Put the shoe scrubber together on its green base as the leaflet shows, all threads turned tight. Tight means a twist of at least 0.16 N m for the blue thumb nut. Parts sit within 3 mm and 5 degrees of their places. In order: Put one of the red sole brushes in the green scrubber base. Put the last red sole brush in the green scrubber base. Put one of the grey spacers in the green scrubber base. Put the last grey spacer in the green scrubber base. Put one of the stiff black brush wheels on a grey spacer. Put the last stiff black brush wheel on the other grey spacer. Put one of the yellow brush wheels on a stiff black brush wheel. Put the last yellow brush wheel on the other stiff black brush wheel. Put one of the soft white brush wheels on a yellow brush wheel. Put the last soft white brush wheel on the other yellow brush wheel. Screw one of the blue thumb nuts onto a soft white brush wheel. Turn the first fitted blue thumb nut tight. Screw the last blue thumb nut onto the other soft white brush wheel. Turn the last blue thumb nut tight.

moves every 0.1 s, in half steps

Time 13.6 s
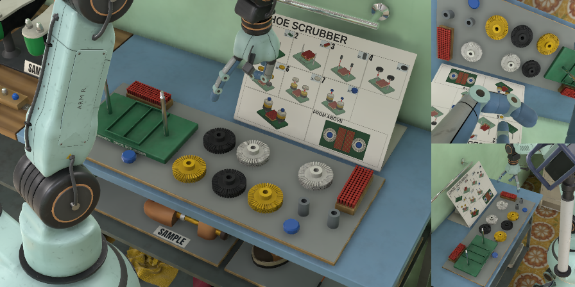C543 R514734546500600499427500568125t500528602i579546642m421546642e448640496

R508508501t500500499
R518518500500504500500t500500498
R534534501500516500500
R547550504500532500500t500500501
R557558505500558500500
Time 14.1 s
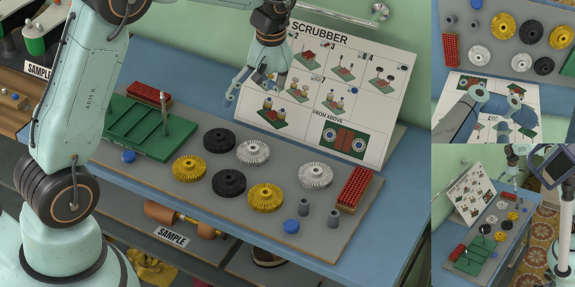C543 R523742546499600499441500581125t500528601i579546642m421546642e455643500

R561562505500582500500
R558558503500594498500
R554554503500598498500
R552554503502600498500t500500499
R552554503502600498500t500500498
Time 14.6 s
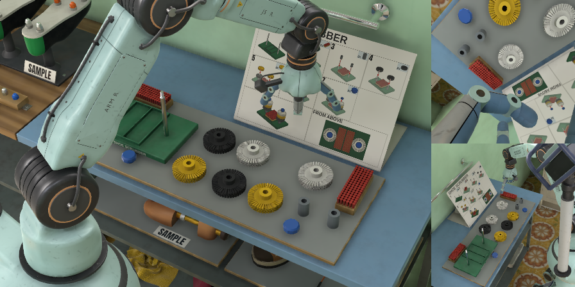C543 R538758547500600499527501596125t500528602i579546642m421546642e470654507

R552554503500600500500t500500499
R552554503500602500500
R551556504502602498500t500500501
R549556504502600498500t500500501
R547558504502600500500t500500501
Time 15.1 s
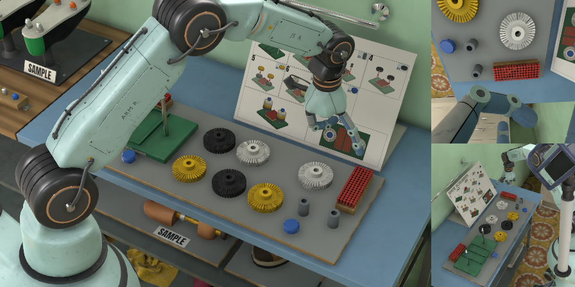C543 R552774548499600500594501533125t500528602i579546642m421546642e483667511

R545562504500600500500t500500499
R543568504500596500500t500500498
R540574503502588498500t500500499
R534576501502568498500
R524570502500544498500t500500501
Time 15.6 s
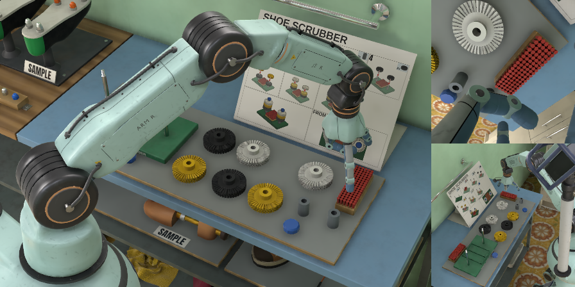C543 R562794549499600500590500457125t500528601i579546642m421546642e494685515

R514552503500522500500t500500502
R506532501502508500500t500500501
Rt500499498
R500502500500500498500
R500500500
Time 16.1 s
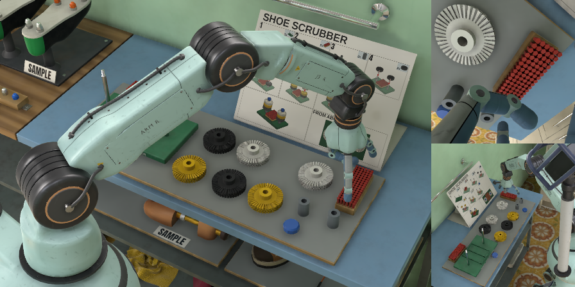C543 R564800549500600500587500451124t500527600i579546642m421546642e497691516

hold
R498502500
R496514500t500500501
R494528499t500501502
R496536498500502500500t500501503
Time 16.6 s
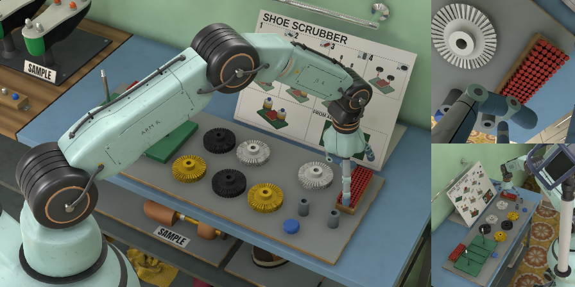C543 R563804549500600500587500451125t500528601i579546642m421546642e497692516

R498534500
R498524500
R500514500t500500501
Rt500500499
Rt500500499
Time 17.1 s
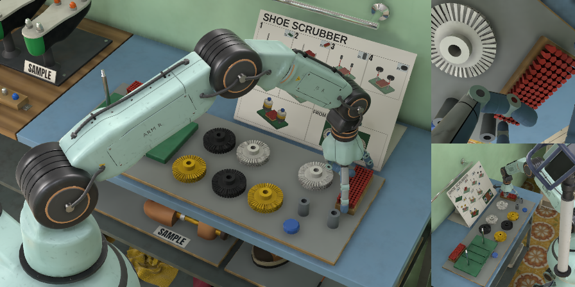C543 R563809549500600500587500450125t500528602i579546642m421546642e498695517

Rt500500498
hold
Ri495497503m505497503
Ri493497503m507497503
Rt500499499i494497503m506497503
Ri495497502m505497502
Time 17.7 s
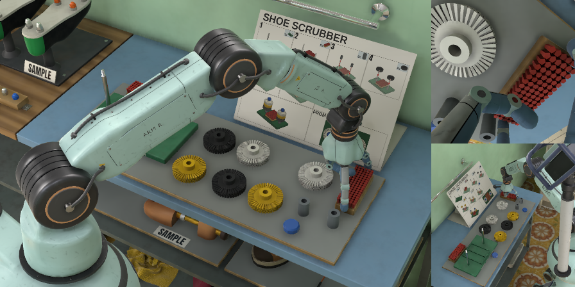C543 R563809549500600500587500450115t500528600i573542645m427542645e498695517

Rt500499499i496497502m504497502
Rt500499498i496498501m504498501
Ri497498501m503498501
Rt500500499i497498500m503499500
Ri497498500m503498500
Ri496499501
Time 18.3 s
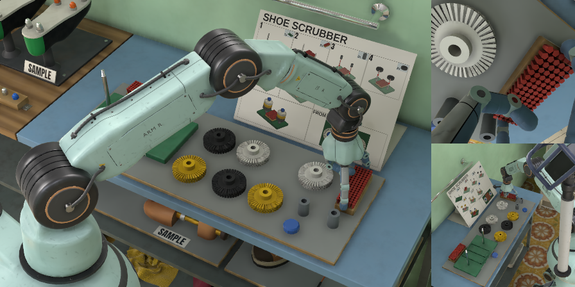C543 R563809549500600500587500450108t500527598i569539646m431539646e498695517

Rt500499498i493499501m506498501
Rt500499499i491498502m509498502
Rt500499499i491498502
R500498500t500499498
R498486502
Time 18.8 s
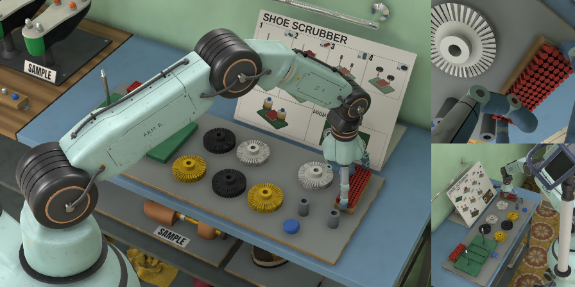C543 R563808549500600500587500450105t500526596i568538646m432538646e498695517

R492472503
R479450508
R463432517
R442428527
R427434534500500502500
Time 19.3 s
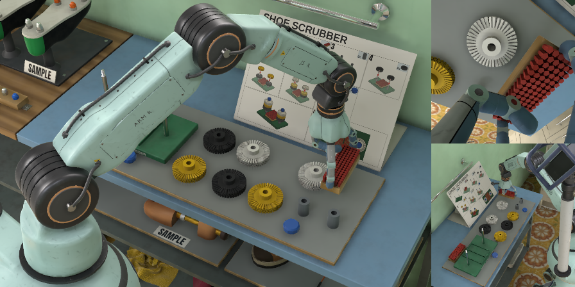C543 R552793554500600500587500450105t500525595i568538646m432538646e491682517

R417442539
R413452542500500502500
R409458542502500504500
R407460542
R407462544502502504500
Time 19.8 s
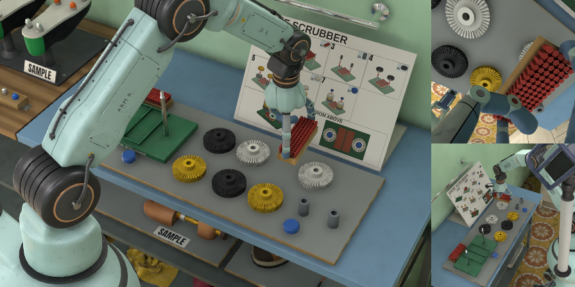C543 R530781564499600502587502450105t500525595i568538646m432538646e476666519

R409464544502502504500
R407464544502500504500
R409464542502500504500
R407464544502500504500
R407464544502502504500
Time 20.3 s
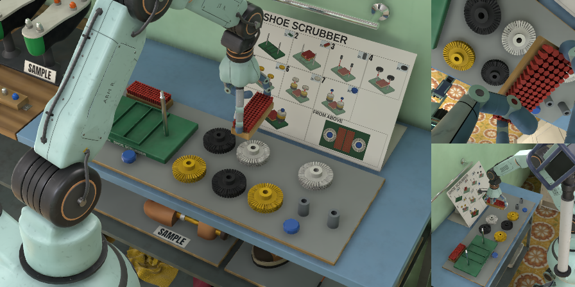C543 R502770578497600504586505450105t500525595i568538646m432538646e461656520

R409464542502502504500
R409464544502500504500
R407464544502500504500
R409464544504500504500
R409464544504500504500
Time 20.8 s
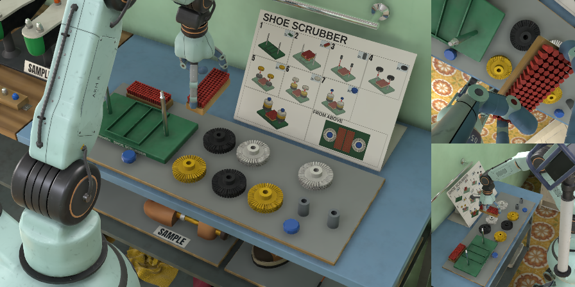C543 R477760590495600507586508449105t500525595i568538646m432538646e449650519

R409466544502502504500
R409470544502502504500
R405472544502500504500
R403482545502500504500
R407494544502500504500
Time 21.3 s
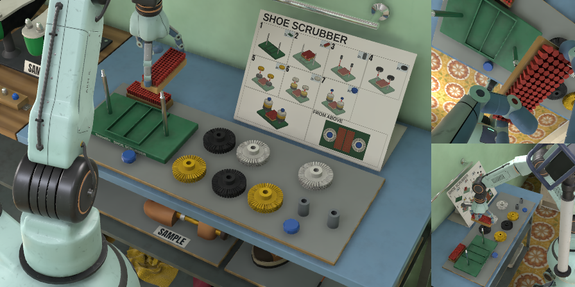C543 R450753602492599509585511448105t500525595i568538646m432538646e440648521

R415514543502500504500
R431538534502500504500
R456566522504502504500
R477590512
R492602505
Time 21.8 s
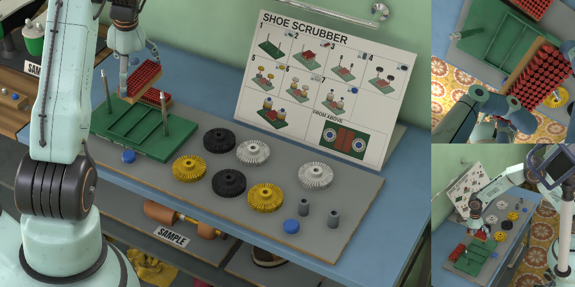C543 R436770609490599511584514448105t500525595i568538646m432538646e436654531

R500604502
R502598500
R502588500502500500500
R500564500
R500538500
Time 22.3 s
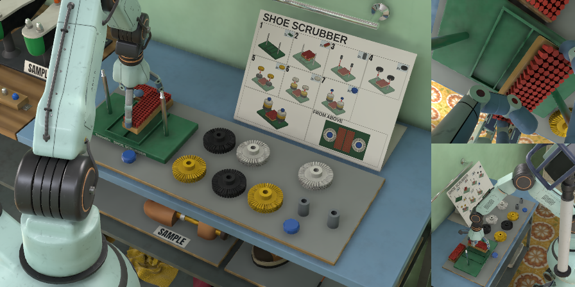C543 R437793610490599511584515448105t500525595i568538646m432538646e438665542

R500516498
R500504498
hold
hold
R499510506
R499520510
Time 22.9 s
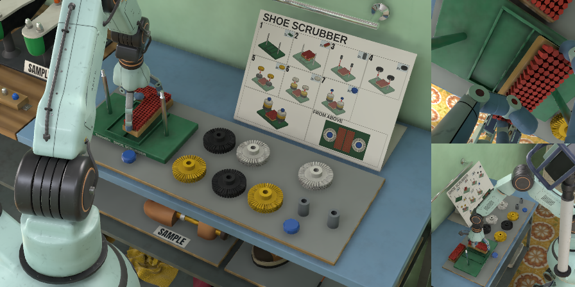C543 R436795610490599512584515448105t500525595i568538646m432538646e438667544

R499520506
R498516502
R498512500
R500510500
R501508494
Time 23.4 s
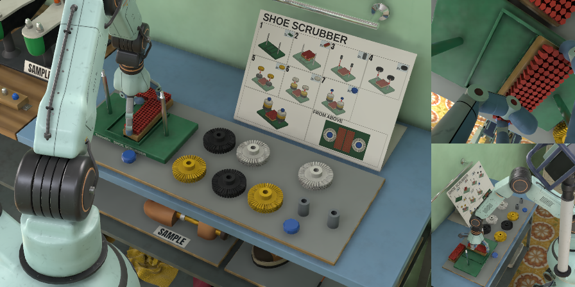C543 R436799611490599512584515448105t500525595i568538646m432538646e438670546

R503508492498500498500
R501510494494500497500
R498514502492500495500
R493518509485500487500
R489522511482500481500
